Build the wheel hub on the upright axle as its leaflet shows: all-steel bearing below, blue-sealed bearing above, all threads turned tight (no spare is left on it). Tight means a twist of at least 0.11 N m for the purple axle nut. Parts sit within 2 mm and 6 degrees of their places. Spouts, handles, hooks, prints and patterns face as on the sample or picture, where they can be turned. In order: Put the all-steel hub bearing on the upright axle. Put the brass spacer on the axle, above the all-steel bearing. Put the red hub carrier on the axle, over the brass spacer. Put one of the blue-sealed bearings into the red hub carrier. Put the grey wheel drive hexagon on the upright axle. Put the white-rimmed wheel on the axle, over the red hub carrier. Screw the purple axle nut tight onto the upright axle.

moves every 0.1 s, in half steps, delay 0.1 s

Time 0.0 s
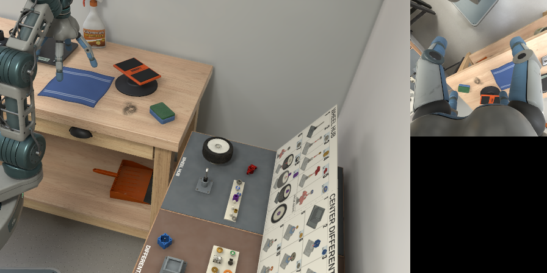C539 R408698574500600500493500600161t500407658i593500658m500593658r407500658e390671516

hold
B503500503
B512500511
B525501523
B537501535
B546502543
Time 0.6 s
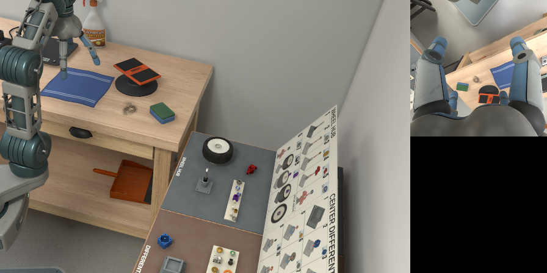C539 R412698579500600500487500599161t500407658i593500658m500593658r407500658e397671520

R500500500 B554502549
B560503555
B563503558
R500500502 B564504559
B563503557
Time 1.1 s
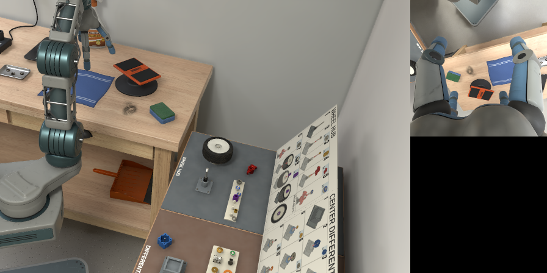C539 R422698597500600500466500594161t500407658i593500658m500593658r407500658e420671536

B559503553
B552503547
B544502540
B534501529
R501500498 B523501519
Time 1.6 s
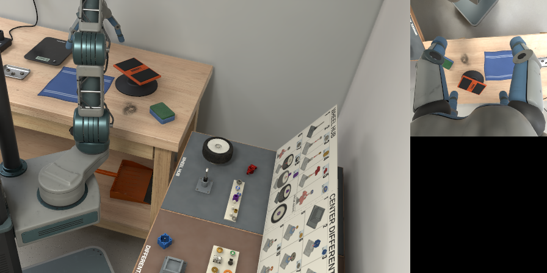C539 R428698613500600500451500587161t500407658i593500658m500593658r407500658e436671553

B511501509
R499498497
hold
hold
hold
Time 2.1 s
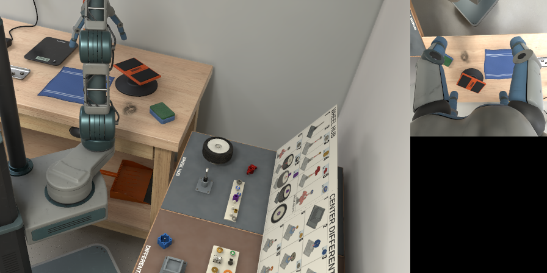C539 R429698615500600500450500587161t500407658i593500658m500593658r407500658e437671554

hold
B500500500 E499500
E486504
E461511
E434519
E420522
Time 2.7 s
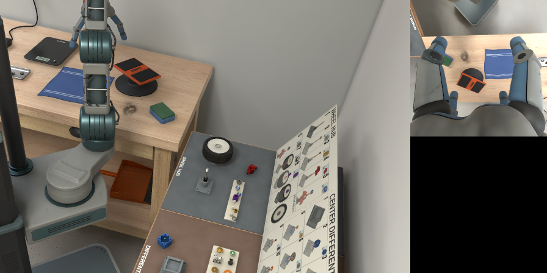C539 R428698615500600500450500587161t500407658i593500658m500593658r407500658e437671554

E429520
E454512
hold
hold
hold
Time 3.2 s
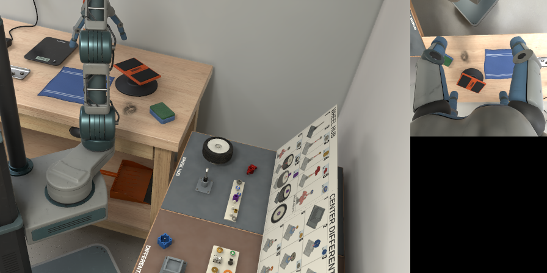C539 R428698615500600500450500587161t500407658i593500658m500593658r407500658e437671554

hold
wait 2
R515506489500504500500t500508500i492500500m500492500r508500500
R531514477500506500500t500512500i488500500m500488500r512500500
R548520464500510500500t500511500i489500500m500489500r511500500
R558524457500512500500t500511499i490500499m500490499r510500499
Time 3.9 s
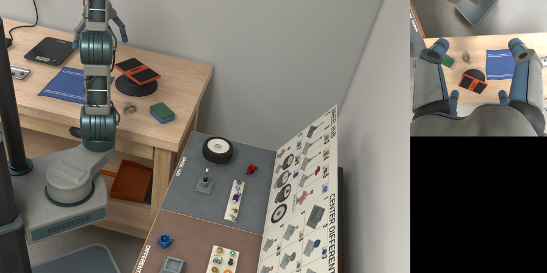C539 R433700612500600500452500588150t500416658i585500658m500585658r415500658e441671548

R569528447500516500500t500511500i489500500m500489500r511500500
R579532440500518500500t500511500i489500500m500489500r511500500
R583534438500518500500t500512500i489500500m500489500r511500500
R581536438500518500500t500511500i489500500m500489500r511500500
R581536438500520500500t500511500i489500500m500489500r511500500
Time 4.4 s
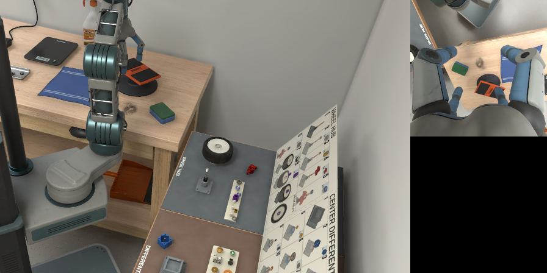C539 R452708597500600500466500594118t500433658i570500658m500570658r431500658e447672529

R583534436500520498500t500511500i489500500m500489500r511500500
R583534438498518498500t500505500i490500500m500490500r510500500
R581534438498518500500t500504500i496500500m500496500r504500500
R581536438500518500500t500501500i500500499m500500499r500500499
R583536438500518498500t500508499i490500499m500490499r510500499
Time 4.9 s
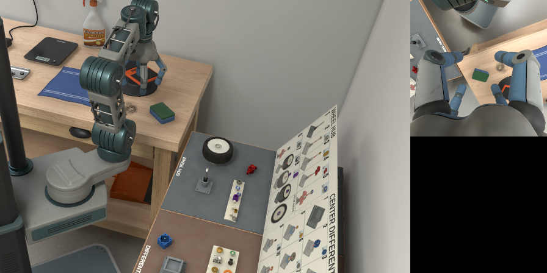C539 R473718581499600500483500599094t500444658i557500658m500557658r443500658e448674516

R583534438500518498500t500501500i499500500m500499500r501500500
R583534440500518498500t500508499i486500499m500486499r514500499
R583536438500520498500t500497500i502500500m500502500r498500500
R581536438498520500500
R581534440500518500500
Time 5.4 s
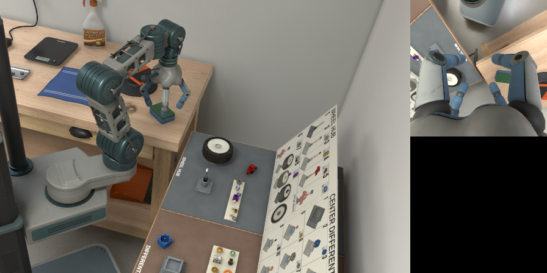C539 R495727564500600500500500600082t500449657i550500657m500550657r450500657e448673511

R583534440500518500500
R583534436500518500500
R583534438500518498500
R583536440500518498500
R583536440500520498500
